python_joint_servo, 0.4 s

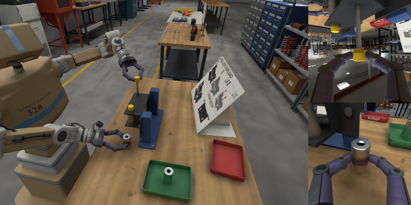R joints 115 27 -128 113 -7 -56 -142, 595 -110 37, 91 29 -28, 31 -95 0, 27, tips 0 -21 145, 0 23 146. L joints 108 36 -62 88 -60 0 9, 588 111 242, 63 -67 -41, 73 68 1, 19, tips 0 17 145, 0 -18 146. Torso joints 322. Base. Camera 816 -609 627, -16 80 -57, 98 21 3
right.servo_j([2.002, 0.470, -2.231, 1.967, -0.126, -0.983, -2.486])
right.gripper.move(0.027)
right.move_thumb(0.000, -0.021, 0.145)
right.move_index(0.000, 0.023, 0.146)
left.servo_j([1.887, 0.635, -1.087, 1.528, -1.042, -0.006, 0.157])
left.gripper.move(0.019)
left.move_thumb(0.000, 0.017, 0.145)
left.move_index(0.000, -0.018, 0.146)
torso.move(0.322)
base.move(0.000, 0.000, 0.000)

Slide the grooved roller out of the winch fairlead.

right.servo_j([1.990, 0.463, -2.256, 1.956, -0.069, -0.985, -2.520])
right.gripper.move(0.012)
right.move_thumb(0.000, 0.006, 0.133)
right.move_index(0.000, -0.015, 0.127)
left.servo_j([1.885, 0.635, -1.088, 1.522, -1.040, -0.003, 0.152])
left.gripper.move(0.004)
left.move_thumb(0.000, -0.009, 0.132)
left.move_index(0.000, 0.019, 0.125)
